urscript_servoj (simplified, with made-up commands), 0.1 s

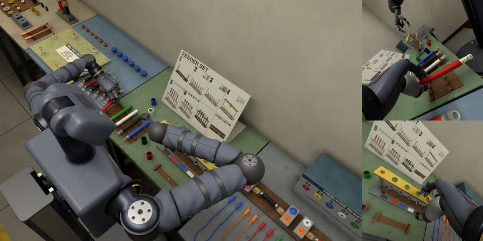R joints 92 22 -97 132 54 -99 112, 400 -25 1007, -2 -2 -100, 100 -5 -2, 50, tips 15 14 124, 24 79 125, 7 79 125, -10 40 66, -21 39 59. L joints 8 67 -13 71 122 -89 -110, 406 457 874, 10 -28 -96, 0 96 -28, 11, tips 14 -33 124, 23 -59 125, 7 -60 124, -10 -42 56, -22 -42 51. Torso joints 729. Base. Camera -44 -491 2027, 42 43 -80, 72 -70 0
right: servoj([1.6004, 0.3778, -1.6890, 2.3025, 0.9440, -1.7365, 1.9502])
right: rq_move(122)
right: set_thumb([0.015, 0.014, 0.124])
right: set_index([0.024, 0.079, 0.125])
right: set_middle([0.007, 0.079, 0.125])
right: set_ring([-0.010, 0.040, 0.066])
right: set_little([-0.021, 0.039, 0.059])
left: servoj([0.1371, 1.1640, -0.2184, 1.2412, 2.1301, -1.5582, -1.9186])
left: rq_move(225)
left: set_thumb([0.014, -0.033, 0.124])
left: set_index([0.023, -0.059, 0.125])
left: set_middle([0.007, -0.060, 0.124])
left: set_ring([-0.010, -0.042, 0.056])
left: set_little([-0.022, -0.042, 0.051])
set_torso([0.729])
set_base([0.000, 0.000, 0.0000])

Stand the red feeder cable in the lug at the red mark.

right: servoj([1.5978, 0.3824, -1.6922, 2.2891, 0.9398, -1.7239, 1.9369])
right: rq_move(123)
right: set_index([0.024, 0.080, 0.125])
left: servoj([0.1678, 1.1508, -0.2346, 1.2218, 2.1151, -1.5701, -1.9129])
left: rq_move(255)
left: set_thumb([0.018, -0.057, 0.114])
left: set_index([0.021, -0.047, 0.120])
left: set_middle([0.005, -0.049, 0.120])
left: set_ring([-0.010, -0.043, 0.056])
left: set_little([-0.021, -0.041, 0.052])
set_base([-0.040, 0.000, 0.0000])
